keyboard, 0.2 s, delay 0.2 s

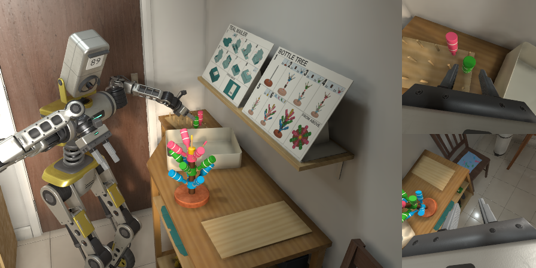R -297 673 1042, 55 79 -27, -45 0 -89, 43. L -47 928 1943, 62 70 35, 48 1 -88, 48. Base. Camera 1047, 1 47 88, 100 -1 0

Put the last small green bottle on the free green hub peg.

L> d12 f14 w7
